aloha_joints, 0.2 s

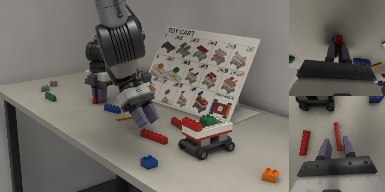R joints 17 2 -113 77 -11 -102 -39, 153 9 55, 57 -34 -75, -52 -86 0, 36. L joints -23 51 -79 96 -20 -45 -14, -96 300 19, 0 0 -100, 93 -37 0, 15. Torso joints 589. Base. Camera 404 -1137 488, -21 93 -29, 97 22 0
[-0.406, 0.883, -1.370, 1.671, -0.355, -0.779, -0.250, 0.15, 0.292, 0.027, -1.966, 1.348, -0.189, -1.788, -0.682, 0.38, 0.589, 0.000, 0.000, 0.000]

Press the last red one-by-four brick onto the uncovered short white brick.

[-0.415, 0.920, -1.367, 1.752, -0.343, -0.820, -0.257, 0.00, 0.293, 0.027, -1.966, 1.348, -0.189, -1.788, -0.682, 0.38, 0.589, 0.000, 0.000, 0.000]
